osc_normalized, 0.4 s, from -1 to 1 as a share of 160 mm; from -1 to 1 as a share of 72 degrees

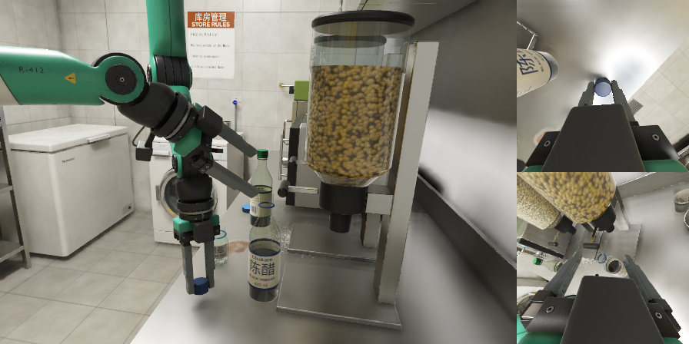R 231 0 285, 62 53 -58, 19 -82 -54, 80. L 135 10 40, 8 -12 -99, -74 -67 2, 30. Base. Camera 331 -521 431, -15 95 -27, 99 17 3

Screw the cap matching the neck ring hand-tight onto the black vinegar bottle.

[0.000, 0.000, 0.000, 0.000, 0.000, 0.000, -1.00, 0.073, 0.091, 0.268, -0.160, 0.020, 0.485, 1.00, 0.000, 0.000, 0.000]
